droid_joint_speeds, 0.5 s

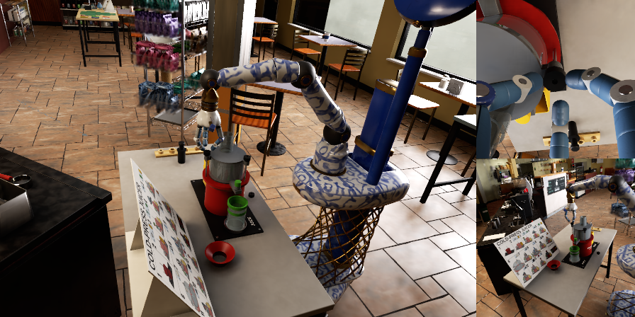R joints -5 37 -16 67 10 78 28, 610 -40 298, 1 0 -100, 79 -62 1, 27, tips 0 -23 146, 20 8 146, -14 14 145. Torso joints 490. Base. Camera 925 1011 878, -34 -80 -50, -94 34 9

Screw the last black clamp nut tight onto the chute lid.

[0.02, -0.54, 0.05, 0.44, -0.13, 0.06, -0.48, 0.67, 0.000, -0.010, 0.003, 0.004, 0.010, 0.001, -0.016, 0.001, 0.002, 0.000, 0.000, 0.000, 0.000]
